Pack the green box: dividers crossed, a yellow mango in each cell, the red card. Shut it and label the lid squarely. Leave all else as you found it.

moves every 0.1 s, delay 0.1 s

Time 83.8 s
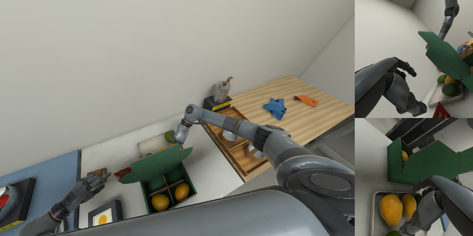C551 R498663332462592507471495404058t517495624i528597625m506544575r487540567e582593300 L417649279539565566460576449045t517496624i527412625m506456575r487460566e373553212

R501499500
R500499500500500500500 L500500499500500500500
R499502500
R498513498500503500500
R497523496500506500500
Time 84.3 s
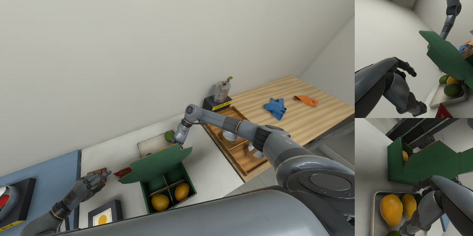C551 R498664332462592507471495404058t517495624i528597625m506544575r487540567e581593300 L417649280538564566461576449045t517496624i527412625m506456575r487460566e373553213

R497526496500505500500 L501500500
R497525497500504500500
R497522499
R496520500
R496520501
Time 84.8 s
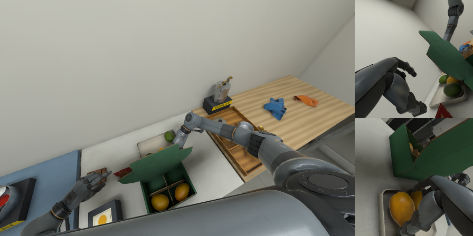C551 R496677331462592510464495407058t517495624i528597625m506544575r487540567e578599297 L417649280538565566461576448045t517496624i527412625m506456575r487460566e373553213

R497518501
R498511500
hold
hold
hold
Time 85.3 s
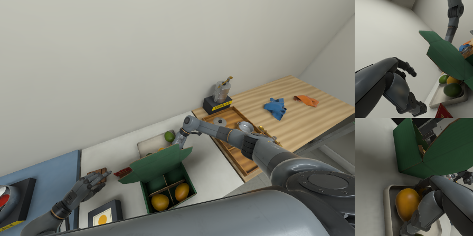C551 R494684331462592510464495407058t517495624i528597625m506544574r487540567e573601297 L417649280538565566461576449045t517496624i527412625m506456575r487460566e373553213

Rt500503500i500499500
Rt500505500i500497500
Ri500497500
Rt500505500i500497500
Rt500505500i500497500
Rt500505500i500497500
Rt500505500i500497500
Rt499500500i500497500
Ri500497500
Rt500499500i500497500
Ri500497500
Ri500497500
Ri500501500
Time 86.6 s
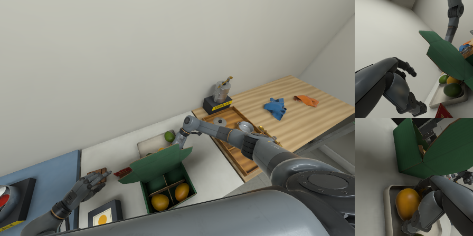C551 R494683331462592510464495407046t517503624i527587625m506544574r487540567e573601297 L417649280538565566461576449045t517496624i527412625m506456575r487460566e373553213

Rt500507500i500495500m500500499r500500499
Rt500513500i499489499m500500497r500500497
Rt501517500i499485499
Rm500500497r500500497
Rt502518499i499484499m500500497r500500497
Rm500500497
Rm500500497r500500497
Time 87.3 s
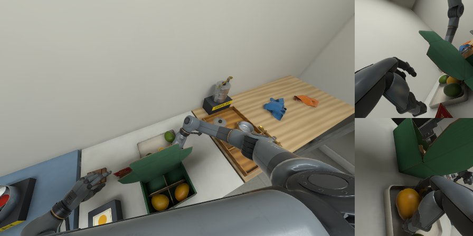C551 R494684331462592510464495407040t516507624i527584625m506544570r487541562e573601297 L417649280538565566461576449045t517496624i527412625m506456575r487460566e373553213

Rm500500497r500500497
R500498500
R500492500m500500497r500501497
R500484500
R500481500
R502479500500502500500m500501498r500501499
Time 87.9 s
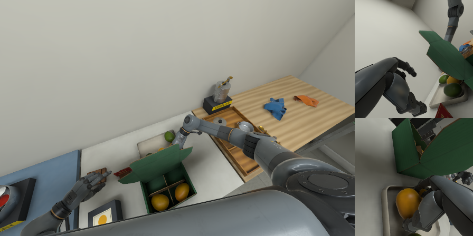C551 R494680331462592510464495407039t516508624i527584625m506544565r487541558e575600297 L417649280538565566461576448045t517496624i527412625m506456575r487460566e373553213

R510476502502508502500e525496491
R521475504503513504500
R533478505504516504500
R542481505504517504500
R546485502503517504500
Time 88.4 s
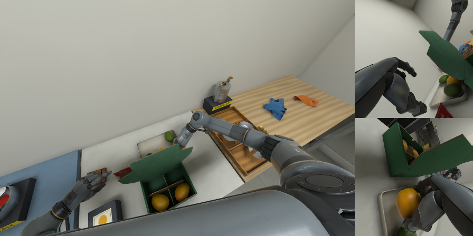C551 R503669333461590520448497414040t516508624i527584625m506545563r486542557e591596291 L417649280538565566461576449045t517496624i527412625m506456575r487460566e373554213

R546490497504517503500
R540493490504517502500
R534495482504517501500
R526498475505517501500
R518499470506517501500
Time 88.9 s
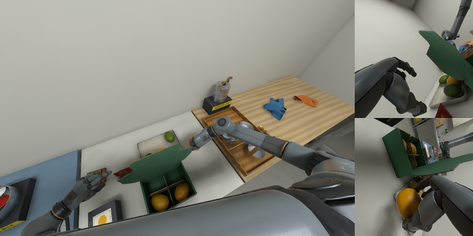C551 R526663331467586539423499436040t516508624i527584625m506545563r486542557e612588271 L417649280538565566461576449045t517496624i527412625m506456575r487460566e373554212

R510499465505517501500t503515499
R503499462504516501500
R495499461504516502500
R488498461503516504500
R482497467501515505500
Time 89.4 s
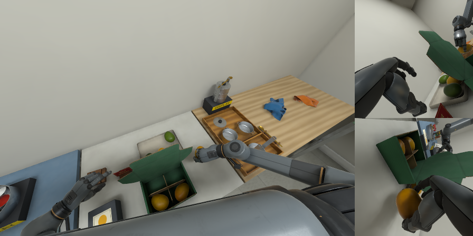C551 R531662313480581555407502464040t517508624i527584625m506545563r486542557e622579251 L417649280538564566461576449045t517496624i527412625m506456575r487460566e373554213

R478496474500512506500
R474495479499510507500
R469495481496511507500
R465495482493512506500
R460497482491512504500
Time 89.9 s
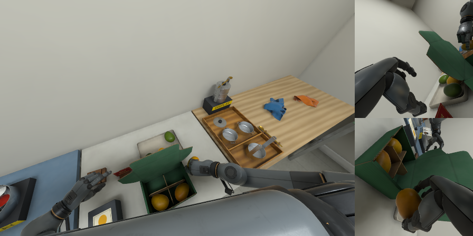C551 R518660298484580557401490488040t517508624i527584625m506545563r486542557e622575258 L417649280538565566461576448045t517496624i527412625m506456575r487460566e373554213

R457499484489512500500
R460501488487512496500
R466504491487510493500
R480503495492506494500
R493500498497502497500
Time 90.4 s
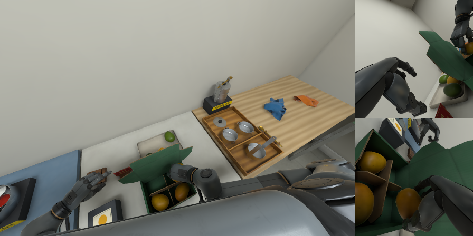C551 R498661290498591541401493511040t517508624i527584625m506545563r486542557e609593270 L417649280538565566461576448045t517496624i527412625m506456575r487460566e373554213

hold
R501499499
hold
hold
hold
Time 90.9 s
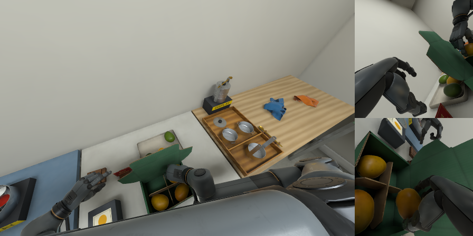C551 R496661289501592539401496513040t517508624i527584625m506545563r486542557e606596272 L417649280538565566460576449045t517496624i527412625m506456575r487460566e373554213

R500500501
hold
R500499500
hold
hold
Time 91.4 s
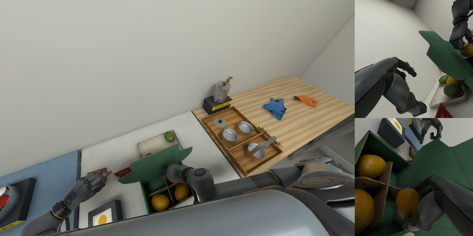C551 R496661289501592539401495513040t517508624i527584625m506545563r486542557e606595272 L417649280538565566460576449045t517496624i527412625m506456575r487460566e373554213

R498512505
R496525510
R497531508
R499530504
R500527501
